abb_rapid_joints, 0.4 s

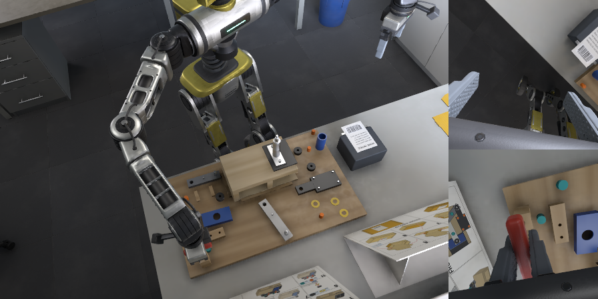R joints 87 58 -97 56 -86 81 109, 511 -493 149, 0 -1 -100, -93 36 0, 16. L joints 134 63 -127 97 109 -91 37, 431 363 310, 1 0 -100, 17 -99 0, 110. Torso joints 437. Base. Camera 833 -533 1109, -47 27 -84, 62 78 -10
T_ROB_R: MoveAbsJ [87.2,57.6,-96.9,56.0,-86.5,81.4,109.4], vmax, fine, tool0;
T_ROB_R: g_MoveTo 15.6;
T_ROB_L: MoveAbsJ [134.1,63.1,-127.2,96.8,108.5,-90.8,37.4], vmax, fine, tool0;
T_ROB_L: g_MoveTo 110.0;
Set_torso [436.8];
Set_base [0.0,0.0,0.0];

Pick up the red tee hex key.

T_ROB_R: MoveAbsJ [95.3,58.5,-95.0,58.0,-87.8,90.8,108.5], vmax, fine, tool0;
T_ROB_R: g_MoveTo 11.5;
Set_base [0.0,-0.1,0.0];
